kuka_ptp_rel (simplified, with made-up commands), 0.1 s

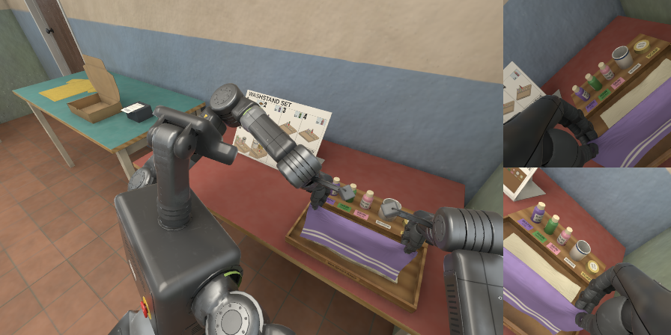R joints 116 74 -75 110 95 -80 15, 482 -324 198, 0 0 -100, 92 39 0, 0, tips 15 38 125, 24 53 125, 8 54 126, -10 43 56, -22 42 51. L joints 134 -1 -89 99 88 -99 110, 413 -102 197, 0 0 -100, -98 -20 0, 0, tips 16 -41 124, 23 -56 124, 7 -54 127, -10 -43 56, -22 -42 51. Torso joints 160. Base. Camera 5 -358 707, 46 62 -64, 80 -61 -2

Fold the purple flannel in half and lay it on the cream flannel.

R: PTP_REL {A1 -1.89, A2 -0.98, A3 -0.93, A4 -0.82, A5 -1.56, A6 2.33, A7 -0.14}
R: GRIP(0.0)
L: PTP_REL {A1 -1.65, A2 0.41, A3 -1.84, A4 -0.04, A5 -1.91, A6 1.53, A7 -0.29}
